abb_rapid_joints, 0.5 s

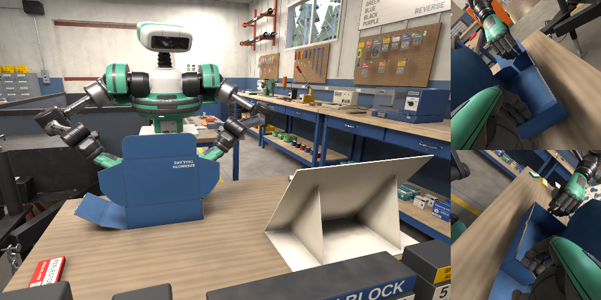R joints 41 55 -46 103 94 -70 -56, 426 -171 885, -1 2 -100, 5 100 2, 39, tips 15 19 124, 21 74 125, 5 73 124, -12 75 122, -28 77 109. L joints 55 47 -60 96 93 -66 -51, 460 108 893, 0 -3 -100, -6 100 -3, 30, tips 15 -25 124, 20 -70 126, 3 -69 125, -12 -70 121, -27 -72 109. Torso joints 294. Base. Camera 1260 -1 1252, -93 22 -29, 23 97 0
T_ROB_R: MoveAbsJ [40.7,55.3,-46.1,102.6,93.7,-69.6,-56.4], vmax, fine, tool0;
T_ROB_R: g_MoveTo 38.7;
T_ROB_R: Set_thumb [14.9,19.3,123.9];
T_ROB_R: Set_index [21.4,73.5,125.1];
T_ROB_R: Set_middle [4.6,72.6,124.2];
T_ROB_R: Set_ring [-12.3,75.2,121.5];
T_ROB_R: Set_little [-27.5,77.2,109.2];
T_ROB_L: MoveAbsJ [54.8,46.9,-60.1,96.1,93.5,-65.5,-50.9], vmax, fine, tool0;
T_ROB_L: g_MoveTo 29.9;
T_ROB_L: Set_thumb [14.8,-24.6,124.3];
T_ROB_L: Set_index [20.3,-69.6,125.8];
T_ROB_L: Set_middle [3.5,-69.3,125.0];
T_ROB_L: Set_ring [-12.4,-69.5,121.1];
T_ROB_L: Set_little [-26.9,-71.6,109.0];
Set_torso [293.5];
Set_base [0.0,0.0,0.0];

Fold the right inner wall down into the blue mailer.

T_ROB_R: MoveAbsJ [41.0,54.3,-46.8,100.9,92.6,-69.8,-56.8], vmax, fine, tool0;
T_ROB_R: g_MoveTo 42.0;
T_ROB_R: Set_thumb [15.0,19.2,123.9];
T_ROB_R: Set_index [20.9,74.6,125.6];
T_ROB_R: Set_middle [3.4,76.6,126.3];
T_ROB_R: Set_ring [-12.3,75.0,121.5];
T_ROB_R: Set_little [-27.4,77.1,109.3];
T_ROB_L: MoveAbsJ [54.9,46.3,-60.6,95.4,92.8,-65.6,-50.8], vmax, fine, tool0;
T_ROB_L: g_MoveTo 32.8;
T_ROB_L: Set_thumb [14.9,-24.4,124.3];
T_ROB_L: Set_index [21.2,-74.6,126.5];
T_ROB_L: Set_middle [3.4,-69.4,125.0];
T_ROB_L: Set_ring [-12.4,-69.6,121.1];
T_ROB_L: Set_little [-27.1,-71.0,109.0];
Set_torso [292.7];
Set_base [0.1,-0.1,0.0];
